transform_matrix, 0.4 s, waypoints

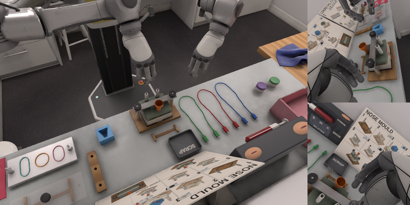R 558 -22 222, 0 0 -100, 100 1 0, 22, tips 15 31 134, 26 70 135, 7 70 135, -11 43 71. L 568 193 174, 0 0 -100, -51 86 0, 39, tips 14 -23 134, 25 -79 135, 6 -78 135, -11 -44 71. Base. Camera 1002 -201 716, -53 26 -81, 42 91 1
right matrix: -0.007 1.000 -0.001 0.558 1.000 0.007 0.000 -0.022 0.000 -0.001 -1.000 0.222; gripper: 0.022; thumb: 0.015 0.031 0.134; index: 0.026 0.070 0.135; middle: 0.007 0.070 0.135; ring: -0.011 0.043 0.071
left matrix: -0.863 -0.505 0.000 0.568 -0.505 0.863 -0.002 0.193 0.001 -0.002 -1.000 0.174; gripper: 0.039; thumb: 0.014 -0.023 0.134; index: 0.025 -0.079 0.135; middle: 0.006 -0.078 0.135; ring: -0.011 -0.044 0.071
base: 0.000 0.000 0.000

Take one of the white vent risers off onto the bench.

right matrix: -0.007 1.000 -0.001 0.560 1.000 0.007 0.000 -0.022 0.000 -0.001 -1.000 0.148; gripper: 0.023; thumb: 0.015 0.031 0.135; ring: -0.011 0.044 0.071
left matrix: -0.863 -0.505 0.000 0.568 -0.505 0.863 -0.001 0.193 0.000 -0.001 -1.000 0.174; index: 0.025 -0.078 0.136; middle: 0.006 -0.079 0.135
